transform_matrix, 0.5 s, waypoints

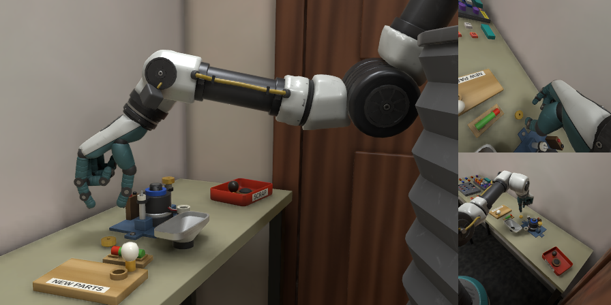R 538 -316 76, 0 0 -100, 100 5 0, 19, tips 15 23 124, 15 71 125, 6 43 74, -10 41 66, -21 39 60. Base. Camera 349 397 284, -1 -98 -18, -100 1 0
matrix: -0.048 0.999 0.000 0.538 0.999 0.048 -0.001 -0.316 -0.001 0.000 -1.000 0.076; gripper: 0.019; thumb: 0.015 0.023 0.124; index: 0.015 0.071 0.125; middle: 0.006 0.043 0.074; ring: -0.010 0.041 0.066; little: -0.021 0.039 0.060
base: 0.000 0.000 0.000

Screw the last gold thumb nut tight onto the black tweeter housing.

matrix: -0.100 0.995 0.001 0.536 0.995 0.100 0.000 -0.313 0.000 0.001 -1.000 0.015; middle: 0.006 0.044 0.074; little: -0.021 0.039 0.059
